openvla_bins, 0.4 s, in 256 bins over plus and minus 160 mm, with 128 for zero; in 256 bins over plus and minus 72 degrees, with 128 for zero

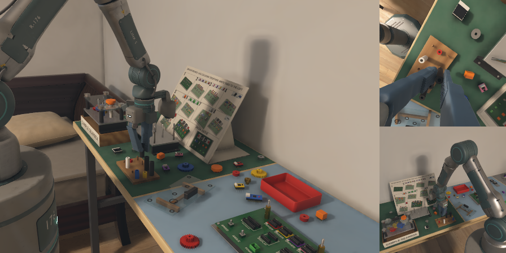R -153 71 1205, -5 94 35, 68 -22 70, 14. Base. Camera 1363, 5 -94 -35

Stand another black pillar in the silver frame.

119 71 170 129 112 122 26 128 128 128
